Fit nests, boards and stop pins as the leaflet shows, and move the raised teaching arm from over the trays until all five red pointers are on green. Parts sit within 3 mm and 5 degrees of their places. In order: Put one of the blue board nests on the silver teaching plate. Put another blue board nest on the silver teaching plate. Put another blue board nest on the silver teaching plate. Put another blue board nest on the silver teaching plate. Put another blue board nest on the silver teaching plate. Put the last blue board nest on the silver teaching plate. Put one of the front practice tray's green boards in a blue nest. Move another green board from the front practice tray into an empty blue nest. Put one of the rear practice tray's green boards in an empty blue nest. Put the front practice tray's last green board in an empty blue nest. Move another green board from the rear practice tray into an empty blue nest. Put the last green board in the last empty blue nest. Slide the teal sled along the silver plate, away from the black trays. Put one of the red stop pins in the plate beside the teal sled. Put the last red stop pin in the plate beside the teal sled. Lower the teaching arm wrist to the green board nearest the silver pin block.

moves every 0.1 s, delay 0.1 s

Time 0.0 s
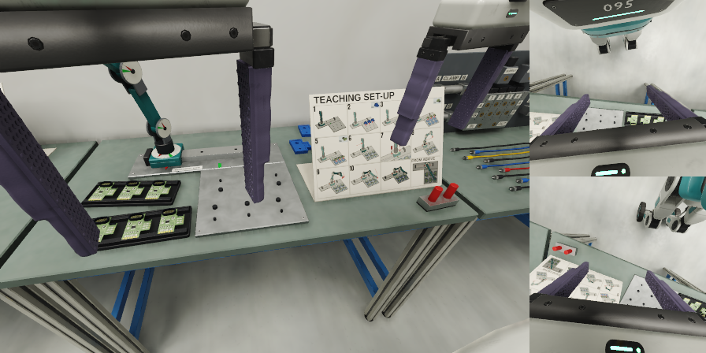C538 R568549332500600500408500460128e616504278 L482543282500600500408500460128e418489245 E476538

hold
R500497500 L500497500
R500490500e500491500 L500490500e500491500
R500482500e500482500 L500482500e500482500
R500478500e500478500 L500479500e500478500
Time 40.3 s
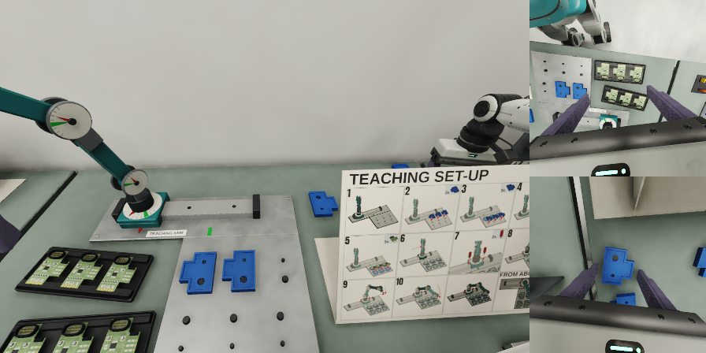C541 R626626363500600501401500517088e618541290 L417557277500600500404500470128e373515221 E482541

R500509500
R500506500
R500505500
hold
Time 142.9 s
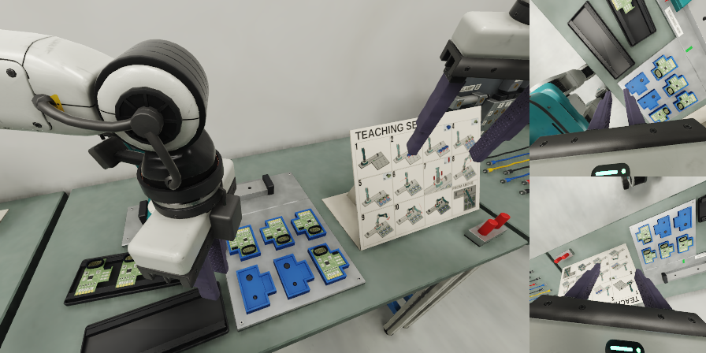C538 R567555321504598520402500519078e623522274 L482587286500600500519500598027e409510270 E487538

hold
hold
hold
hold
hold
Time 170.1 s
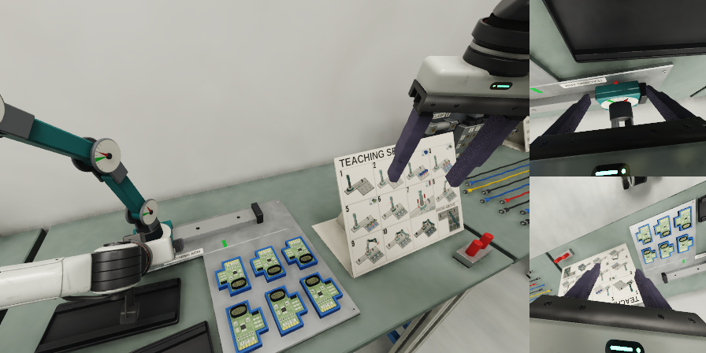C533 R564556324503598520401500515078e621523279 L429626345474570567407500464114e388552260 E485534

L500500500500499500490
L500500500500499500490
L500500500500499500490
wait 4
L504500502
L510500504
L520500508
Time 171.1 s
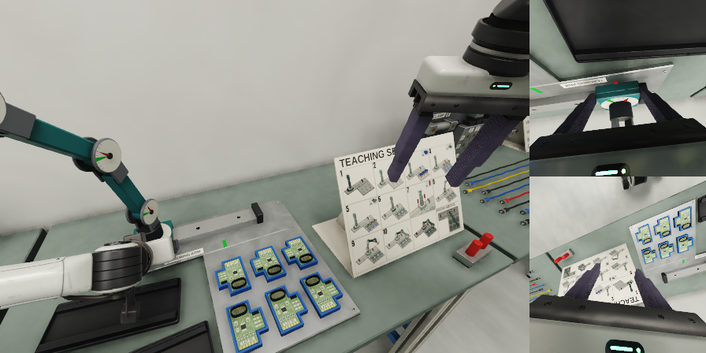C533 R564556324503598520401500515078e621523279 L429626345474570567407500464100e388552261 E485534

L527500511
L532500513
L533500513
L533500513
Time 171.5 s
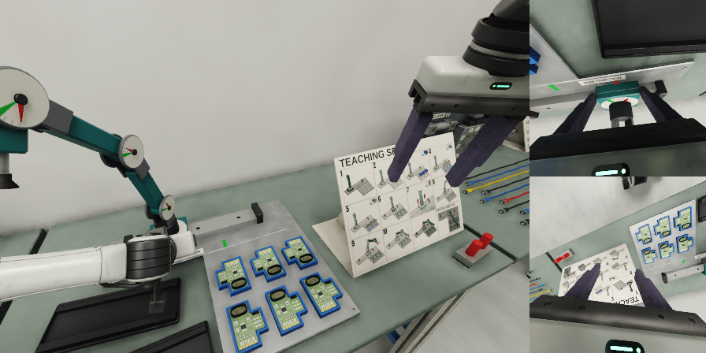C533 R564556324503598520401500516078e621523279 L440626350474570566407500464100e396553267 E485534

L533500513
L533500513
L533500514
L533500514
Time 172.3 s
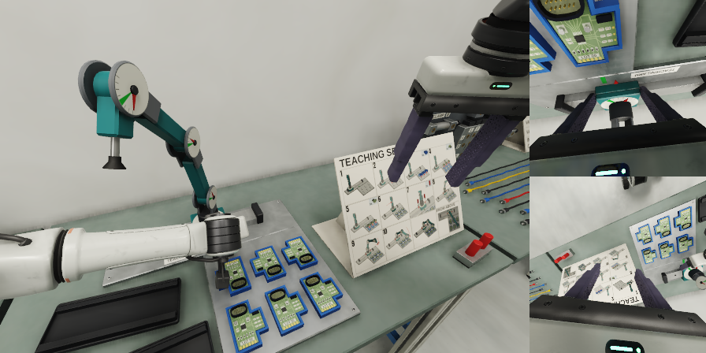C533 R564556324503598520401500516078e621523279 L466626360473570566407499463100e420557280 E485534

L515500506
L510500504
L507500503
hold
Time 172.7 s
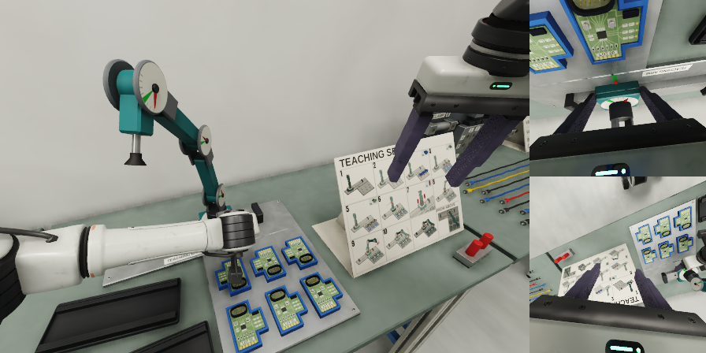C533 R564556324503598520401500515078e621523279 L470626362473570566407499463100e426557281 E485534

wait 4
L502500501
L501500501
L500500500
L498500499
L497500499
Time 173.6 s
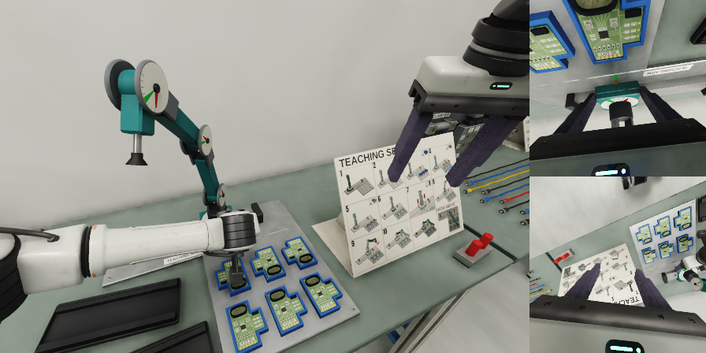C533 R564556324503598520401500515078e621523278 L471626361473570566407499463100e426557281 E485534

hold
L497500499
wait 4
L496500499
hold
hold
L496500499
hold
hold
hold
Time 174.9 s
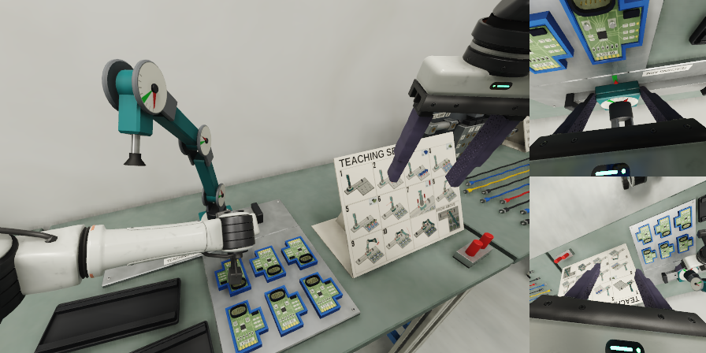C533 R563556324503598520401500515078e621523278 L470626361473570566407499463100e425557281 E485534

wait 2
L498500499
L499500500
L501500500
L502500501
L503500502
L504500502
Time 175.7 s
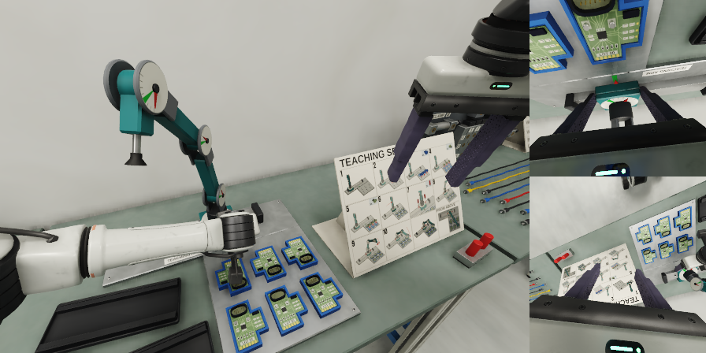C533 R564556324503598520401500515078e621523279 L471626362473570566407499463100e426557281 E485534

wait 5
L502500501
L501500501
L499500500
L498500499
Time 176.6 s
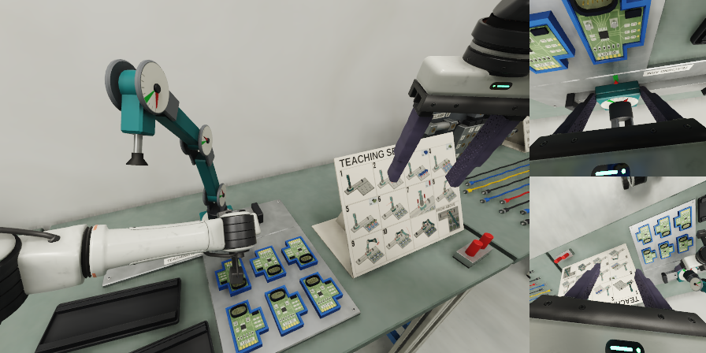C533 R564556324503598520401500515078e621523279 L471626362473570566407499463100e426557281 E485534

L497500499
hold
L497500499
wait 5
L496500499
hold
hold
hold
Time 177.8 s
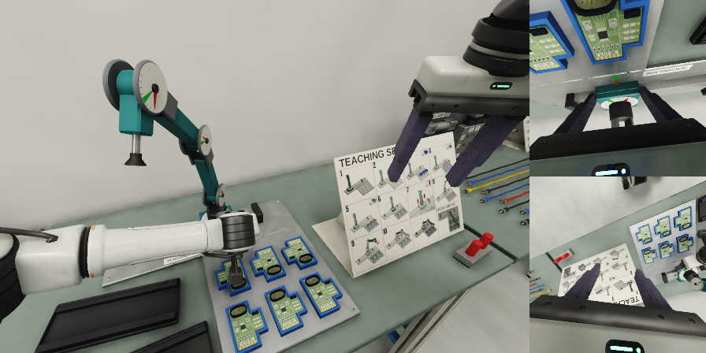C533 R563556324503598520401500515078e621523278 L470626361473570566407499463100e426557281 E485534

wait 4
L498500499501500500528
L499500500
hold
hold
hold
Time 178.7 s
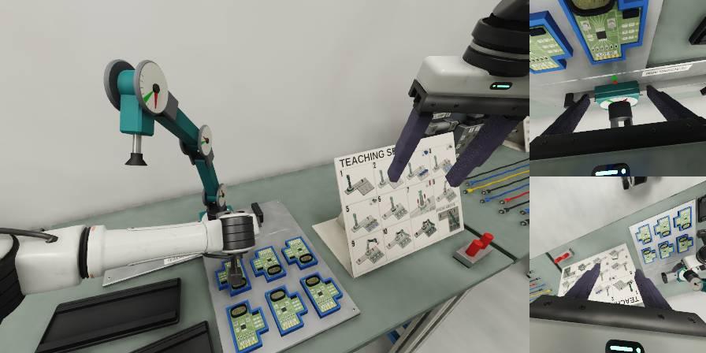C533 R564556324503598520401500515078e621523279 L470626361473570567407500463128e426557281 E485534

hold
hold
R507504502500498500500 L502497497
R515509504501495501460 L503492493
R526516507501491502460 L504486488
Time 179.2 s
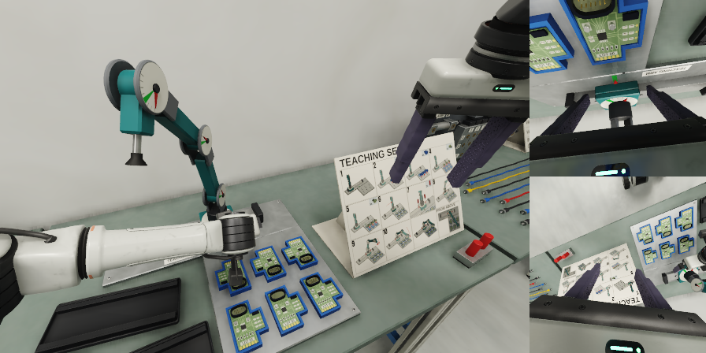C533 R567558324502598521401499512078e623526276 L471624360474569567407500463128e425556281 E485534

R535521509502488503460 L502482483
R541525511502486503500 L494479479
R544526511503485502472 L483477478
R544527511504485502500 L470477477
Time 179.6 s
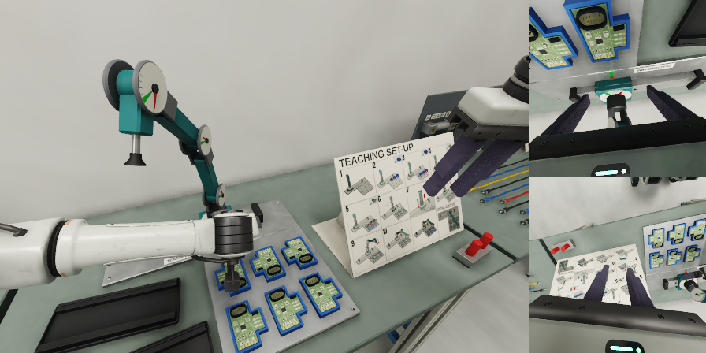C533 R581567328494597522400495494038e630536268 L469616353474569567407500463128e421552280 E485534

R544527512504485502500 L461476475
R544526512504485501500 L458476475
R544526511504485501500 L457476476
R544527512505485502500e503515481 L457476475
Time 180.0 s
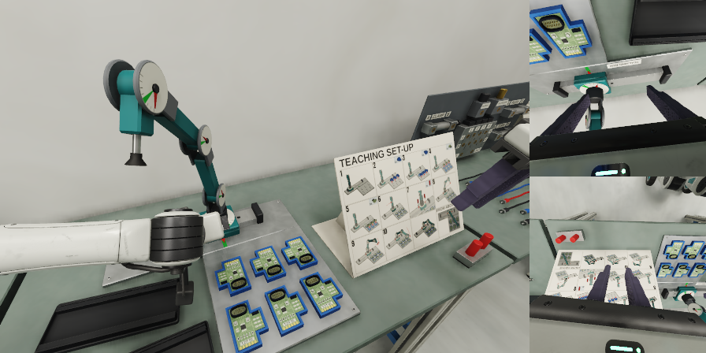C533 R601579333485596525405492471033e635547255 L453606342474569567407500464128e404545273 E485534

R544527512505485502500e502512487 L457476475
R544526512506485501500e501508492 L457476475
R544526512506486501500 L457476476
R544526512506486501500 L457475476
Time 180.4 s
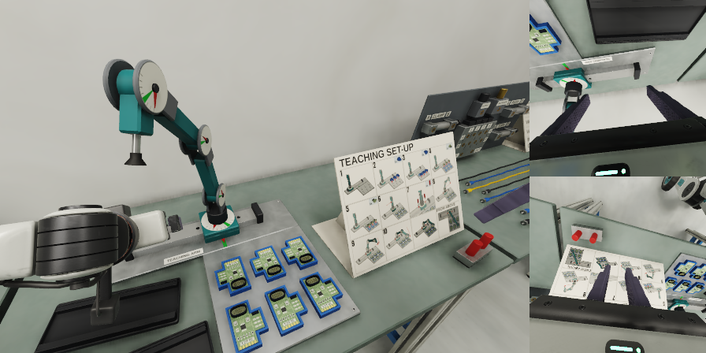C533 R620591338475593527414492450033e636552249 L435595331474569567407500464128e386539258 E485534

R543526512506486501500 L458475475
R543526512507486501500 L458476475
R542525512507486501500 L458477475
R537524512506488501500 L459477476
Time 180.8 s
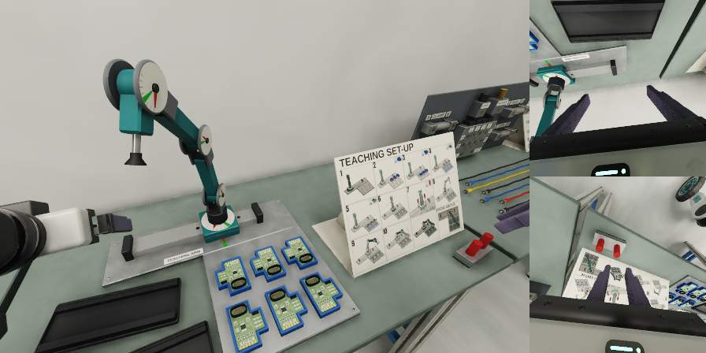C533 R640603343466589529427495432033e636550252 L416584320474569567407500464128e372535237 E485534

R530522512506490501500 L460477478
R520519511505493499500 L460477478
R509517510503496499500 L459477476
R501514508 L459476475
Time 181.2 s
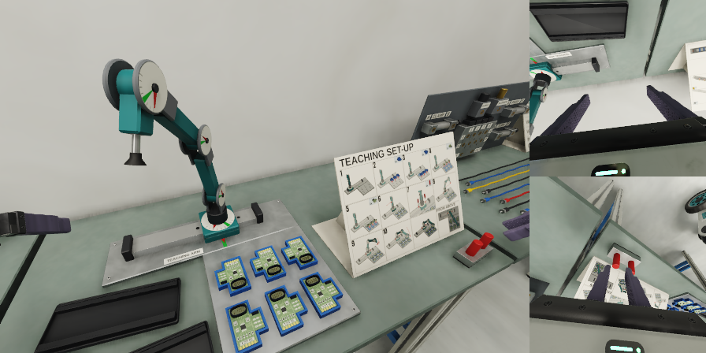C533 R651612347461587531437499422033e631545266 L398574310474569567407500464128e366537213 E485534

R498509505 L458476475
R498504503 L459477476
L462478477
L470482483
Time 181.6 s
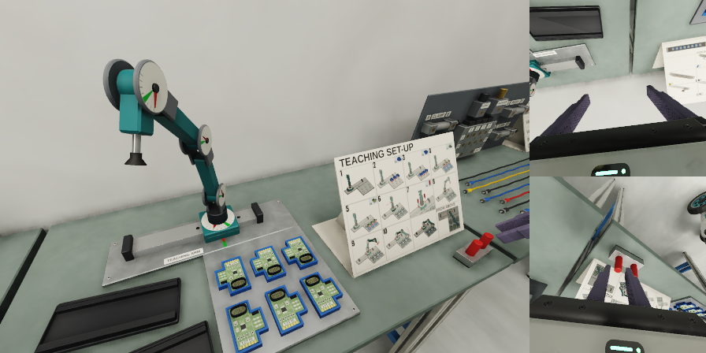C533 R650616349461587531437500422033e630545270 L381563299474569567407500463128e367543193 E485534

L480488489499500500500
L490495495
L496498498
hold
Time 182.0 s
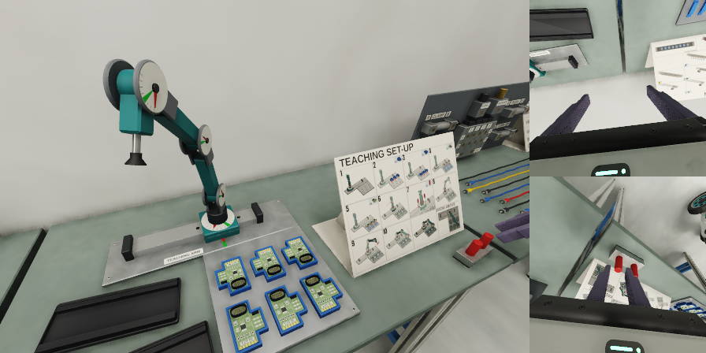C533 R650615349461587531437500422033e630545270 L373559295474570567407500464128e368545186 E485534

L500500500
hold
R499502501
R498504501
R496508502
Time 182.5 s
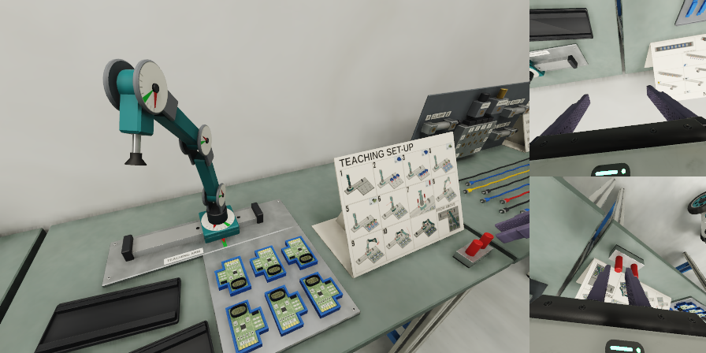C533 R650616349461587531437500422033e630545270 L373559295474570567407500463128e368545187 E485534

R494511503
R493512504500499500500
R494512505
R495510504
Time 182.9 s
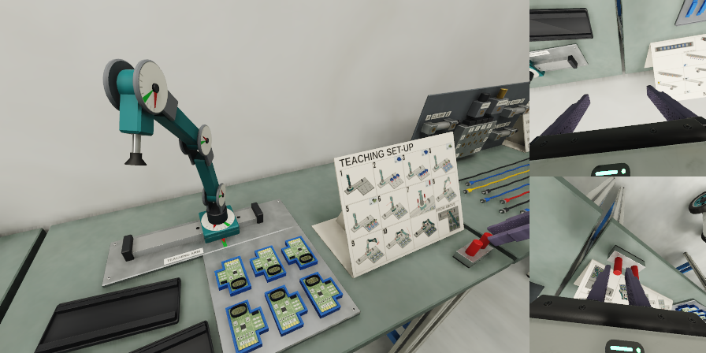C533 R648620350461587531438500422033e629546271 L373559295474570566407500463128e368545187 E485534

R497507503
hold
R500501500
R500500500500500500467
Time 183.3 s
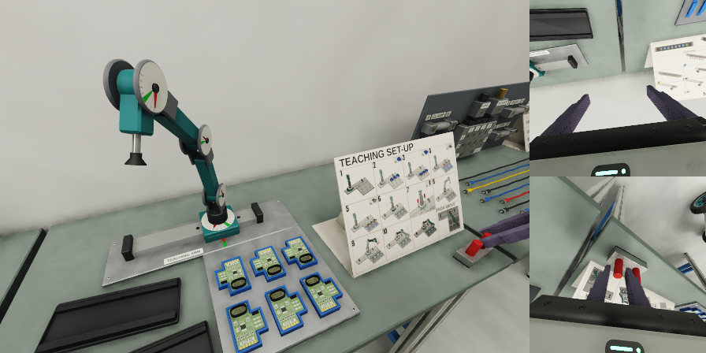C533 R647623351461587531438500422033e628547273 L373559295474570566407500463128e368545187 E485534

hold
hold
hold
hold
hold
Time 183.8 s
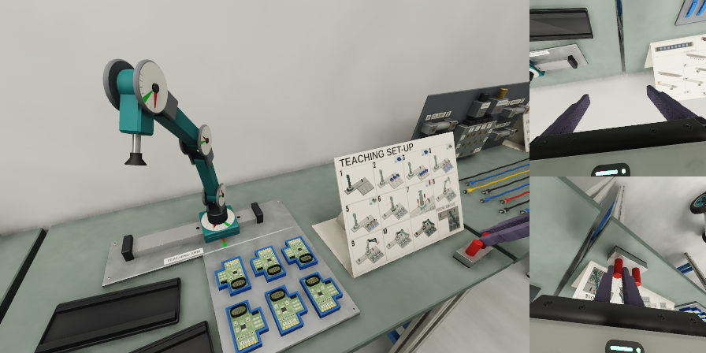C533 R647623351461587531438500422019e628547273 L373559295474570566407500463128e368545187 E485534

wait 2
R500497500
R500492500
R500485500
R499479500
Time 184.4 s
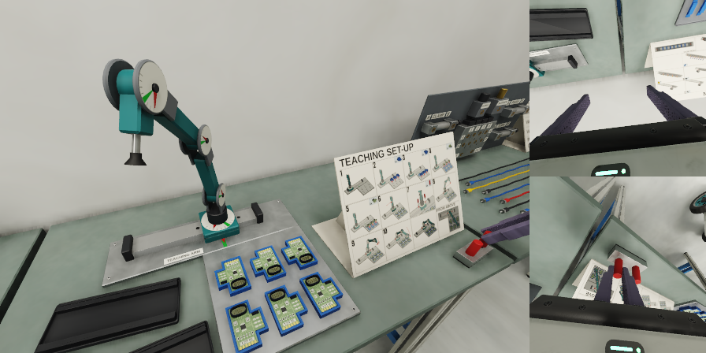C533 R646621351461587531438500422019e629547272 L373559295474570566407500463128e368545186 E485534

R493476503
R485476508
R473477511
R461478511
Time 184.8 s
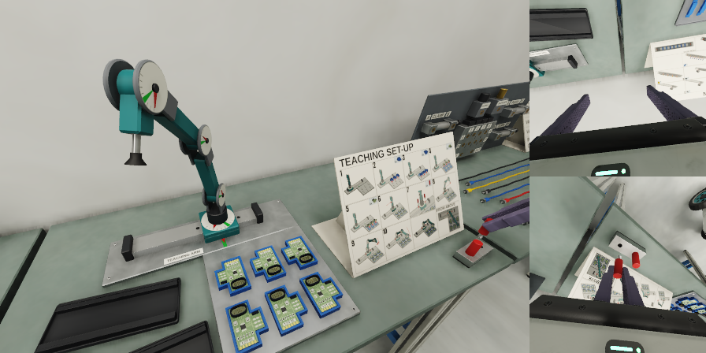C533 R642611354461587531438500422019e630544269 L373559295474570566407500463128e368545187 E485534

R453481506
R448485500
R446487494
R445489490
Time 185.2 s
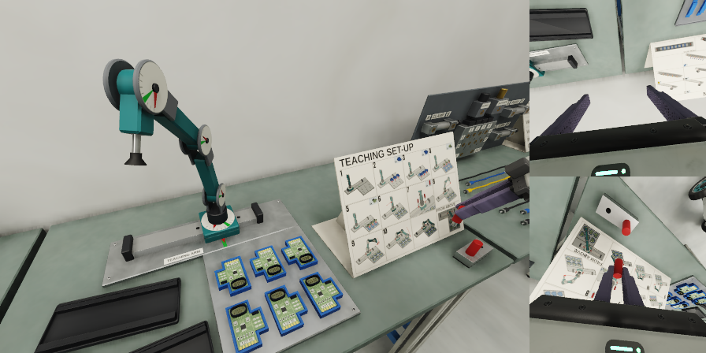C533 R621603355462587531438500422019e633545262 L373559295474570566407500463128e368545187 E485534

R445490487
R445492485
R446493484
R446493484
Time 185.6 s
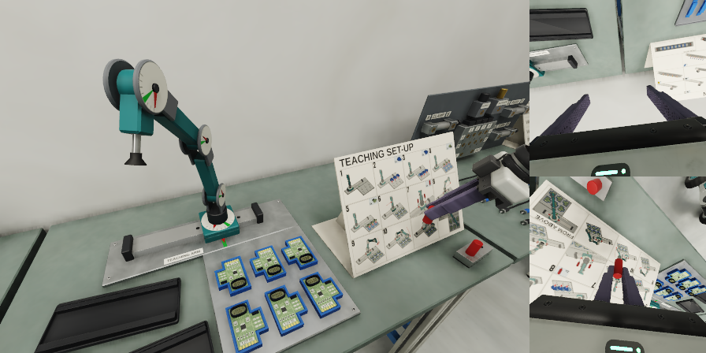C533 R597599350462587531438501422019e635547255 L373559295474570566407500463128e368545187 E485534

R446493484
R445494484
R445495486
R445496487
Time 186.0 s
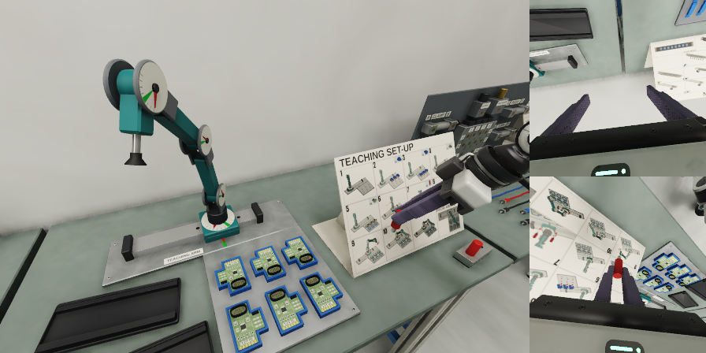C533 R573596343461587531438500422019e635547256 L373559295474570566407500463128e368545187 E485534

R445497491
R445499495500500501500
R445502502e483484536
R445504508e478482541
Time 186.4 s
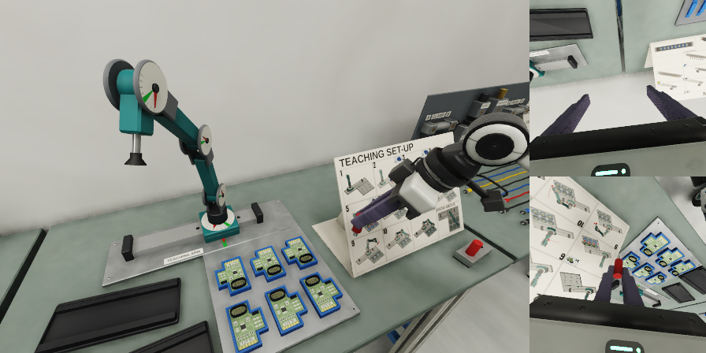C533 R549596340461587531438500422019e631543266 L373559295474570566407500463128e368545187 E485534

R447507514e471482544
R449510519
R450511523
R452512526
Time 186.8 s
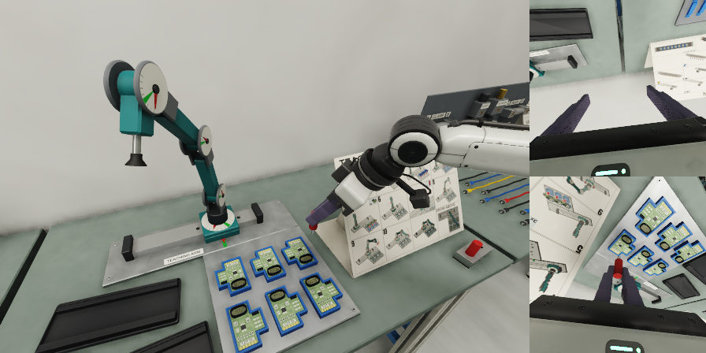C533 R526599347461587530438500422019e619536286 L373559295474570566407500463128e368545186 E485534

R453512528
R454513530e454499532
R455514531e453501528
R456514532e453507524
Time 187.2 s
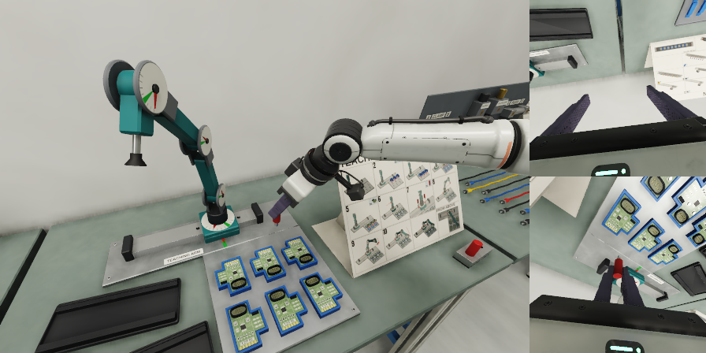C533 R505605359461587530438499422019e600534302 L373559295474570566407500463128e368545186 E485534

R459513532e453509520
R463512530
R471509525
R478506519
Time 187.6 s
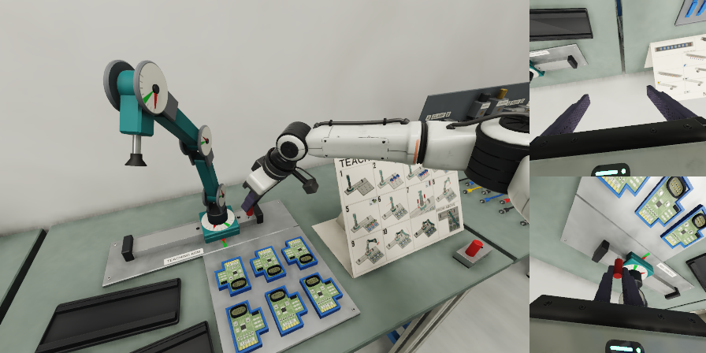C533 R487611371461587530438499422019e579538311 L373559295474570566407500463128e368545186 E485534

R485503515
R490502511
R493501507
R495501504
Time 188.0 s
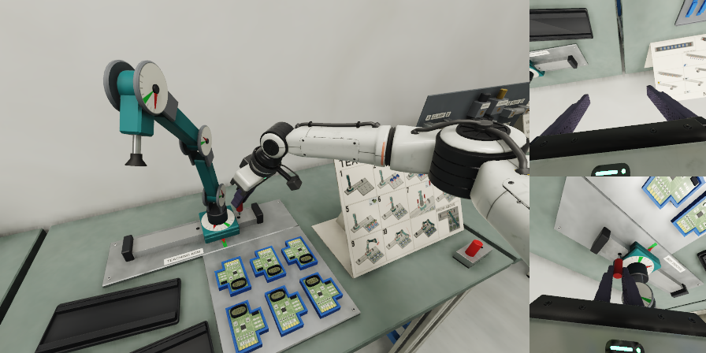C533 R481612377461587531438499422019e569541313 L373559295474570566407500463128e368545186 E485534

hold
R500500501
hold
hold
R500500500
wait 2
R499503500
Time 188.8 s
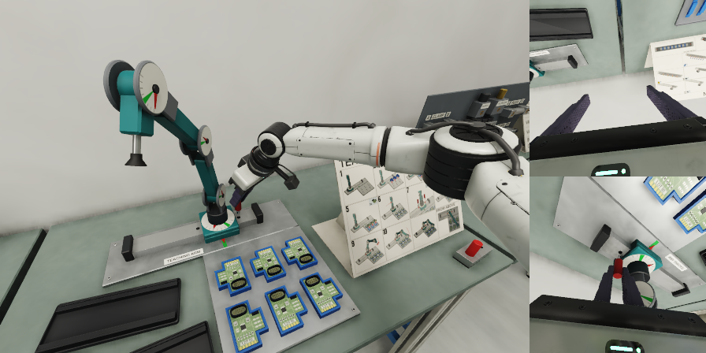C533 R480613378461587531438500422019e567542314 L373559295474570566407500463128e368545186 E485534

R499506499
R499508499
R500507500
R500505500
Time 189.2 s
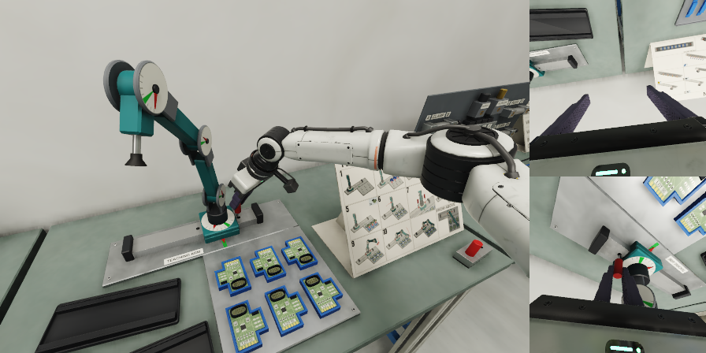C533 R480615378461587531438500422019e566543314 L373559295474570566407500463128e368545186 E485534

R500504500
R500505500500500499500
R500505500
R500504500
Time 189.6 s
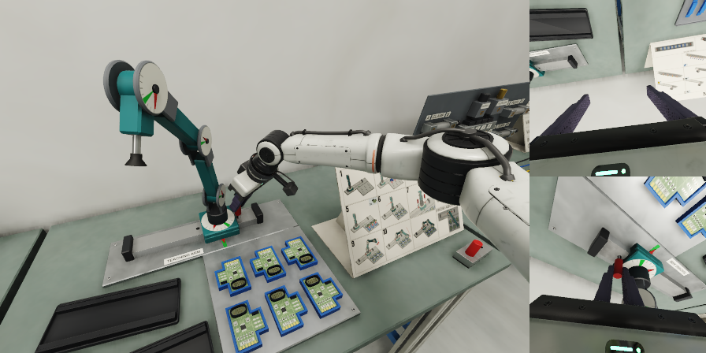C533 R480617378461587531438500422019e566544314 L373559295474570566407500463128e368545186 E485534

hold
R500501500
hold
hold
hold
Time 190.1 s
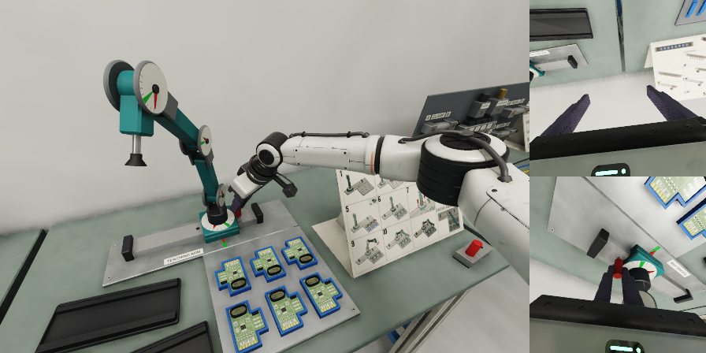C533 R480618378461587531438500422019e566545314 L373559295474570566407500463128e368545186 E485534

R500502500
R500505500
R500507500
R500506500e500501500
R500504500e500499500
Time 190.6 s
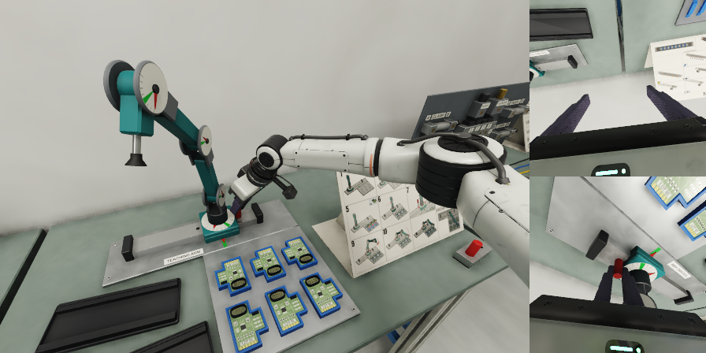C533 R480620378461587531438500422019e565546314 L373559295474570566407500463128e368545186 E485534

Re500499500
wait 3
R500502500500500500510
R500502500500500500508
hold
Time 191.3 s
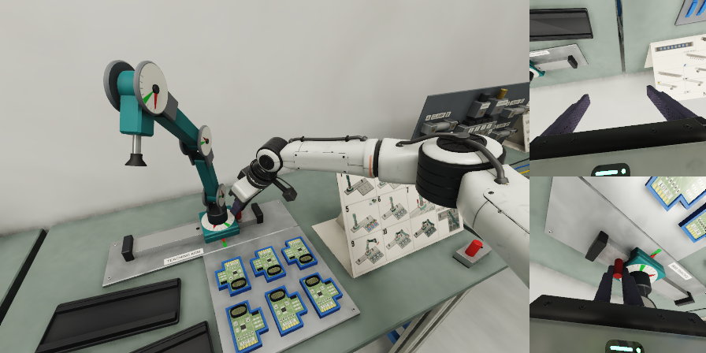C533 R480621378461587531438500422019e565546314 L373559295474570567407500463128e368545187 E485534

hold
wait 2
R500499500
hold
hold
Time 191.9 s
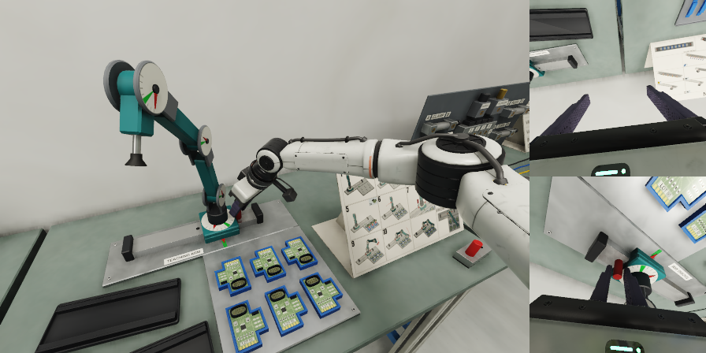C533 R480622378461587531438500422027e565546314 L373559295474570566407500463128e368545186 E485534

R502495499
R504490497
R508484494
R514480490
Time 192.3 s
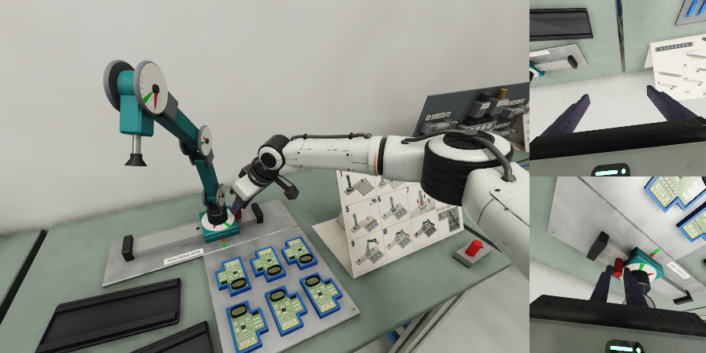C533 R481619377461587531438500422027e567545314 L373559295474570566407500463128e368545186 E485534

R522479484500502501500
R530482479501503501507e539480490
R538486474502504501500
R543490471502505501500
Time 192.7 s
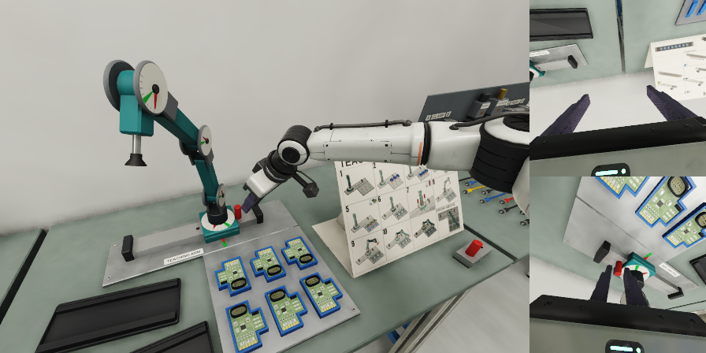C533 R492610369461586534435501424027e580538311 L373559295474570567407500464128e368545186 E485534

R545492470502505501500
R546492470502505501500
R547492470501505501500
R547493470501505501500
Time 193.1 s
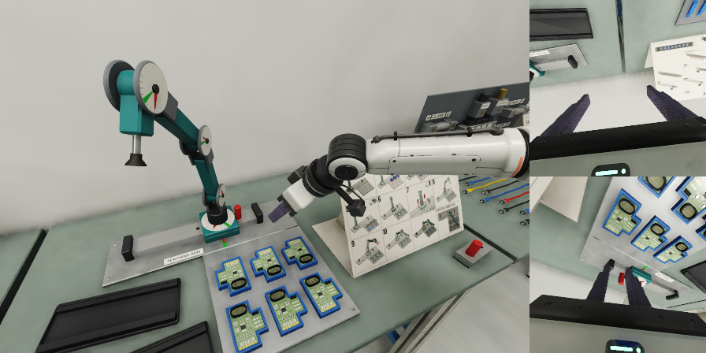C533 R511606356462583541429503429034e602535301 L373559295474570567407500464128e368545186 E485534

R547494471502505501500
R548494473502505501500
R550495475502505501500
R551496478502505501500
